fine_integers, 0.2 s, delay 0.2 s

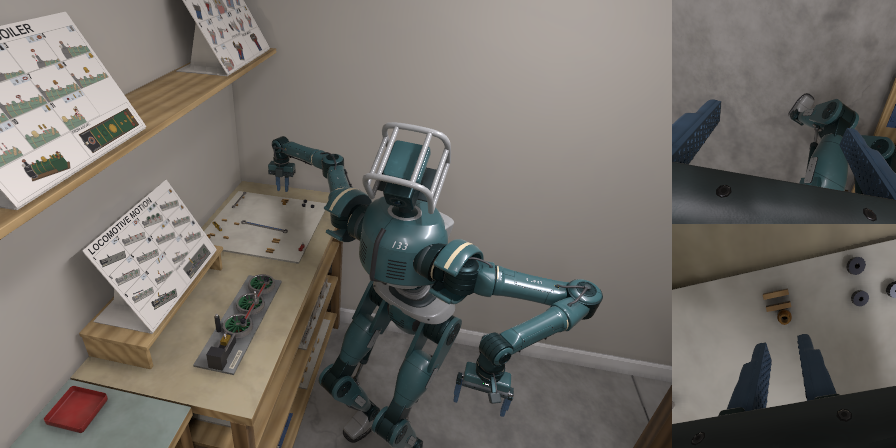R -127 -773 93, 0 1 -100, -54 84 1, 26. L 189 420 33, 0 0 -100, 42 -91 0, 110. Base. Camera 1050 703 1107, -61 -59 -54, -71 71 2
-12734,-77262,9300,8925,-30120,-85,2605,18916,41986,3332,30657,6787,11,11000,0,0,0

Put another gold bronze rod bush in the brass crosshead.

-13202,-77560,6369,8717,-30148,22,2605,18922,41983,3313,30662,6787,4,11000,-1,-4,0
